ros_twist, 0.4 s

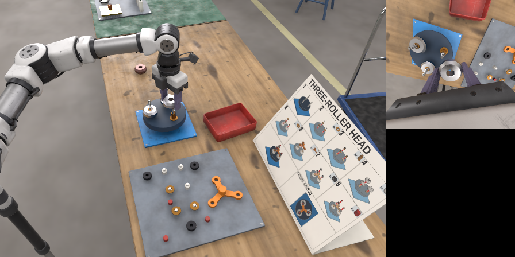R 652 389 160, 0 0 -100, 71 -71 0, 51. Base. Camera 706 -386 842, 2 69 -72, 100 -2 1

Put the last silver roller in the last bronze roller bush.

twist: {linear: {x: 0.006, y: 0.054, z: 0.002}, angular: {x: 0.00, y: 0.00, z: 0.00}}
gripper: {position: 0.040}
cmd_vel: {linear: {x: 0.000, y: 0.000}, angular: {z: 0.000}}
